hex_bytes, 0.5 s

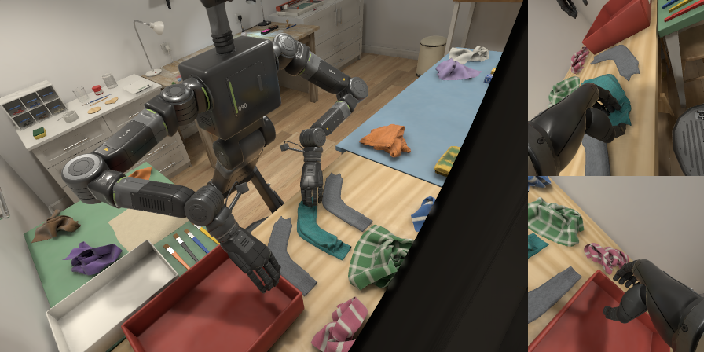R -117 647 415, 0 100 0, 80 0 -60, 55, tips 15 12 124, 21 82 125, 4 82 125, -12 83 121, -28 85 110. L 27 801 792, -2 100 -6, 22 6 97, 28, tips 15 -26 124, 21 -68 125, 4 -71 125, -13 -67 122, -28 -70 110. Base. Camera 1619, -11 64 76, 99 17 0

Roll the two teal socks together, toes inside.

8007FB7FE8008008006CA8008008008008008008008008008008008008008008008007E68388B87F9807CBC8007C88037FC8397FC8008417FE80082A80080482F800800800800
